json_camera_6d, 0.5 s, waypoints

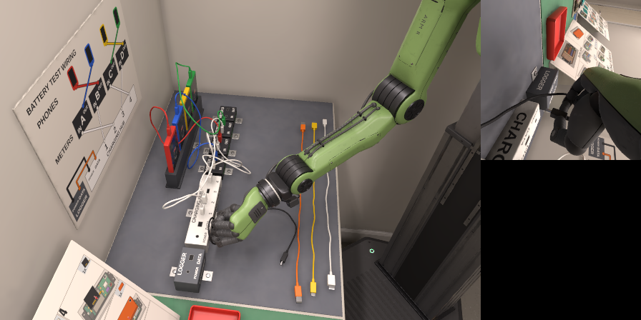R -66 151 885, -88 19 44, -20 68 -70, 1, tips 19 35 107, 18 56 108, 7 45 62, -10 43 56. Base. Camera 824, 0 -69 -73
{"arm": {"position": [-0.066, 0.151, 0.885], "rotation": [0.437, 0.704, 0.559, -0.201, 0.683, -0.702], "gripper": 0.001, "thumb": [0.019, 0.035, 0.107], "index": [0.018, 0.056, 0.108], "middle": [0.007, 0.045, 0.062], "ring": [-0.010, 0.043, 0.056]}, "base": [0.000, 0.000, 0.000]}

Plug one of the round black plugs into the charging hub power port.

{"arm": {"position": [-0.088, 0.160, 0.896], "rotation": [0.427, 0.642, 0.637, -0.175, 0.749, -0.639], "gripper": 0.000, "thumb": [0.019, 0.045, 0.101], "index": [0.020, 0.046, 0.103], "middle": [0.007, 0.045, 0.062], "ring": [-0.010, 0.043, 0.056]}, "base": [0.000, 0.000, 0.000]}
